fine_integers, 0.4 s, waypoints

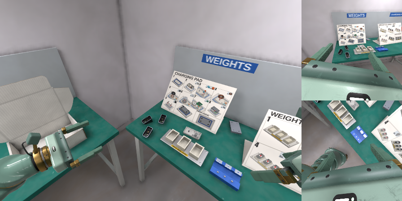R 384 -231 312, 36 18 -91, 60 -79 8, 110. L 361 310 269, 83 -55 -7, -55 -80 -25, 110. Base. Head 16 35. Camera 137 25 633, 78 23 -58, 28 -96 0
38405,-23062,31196,-28553,-9884,-6344,11000,36108,30959,26896,19619,-8721,19725,11000,0,0,0,2827,6169

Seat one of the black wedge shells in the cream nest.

38337,-23124,31203,-28546,-9890,-6361,11000,36045,30909,26932,19611,-8725,19732,11000,4362,1567,-60,2827,6169
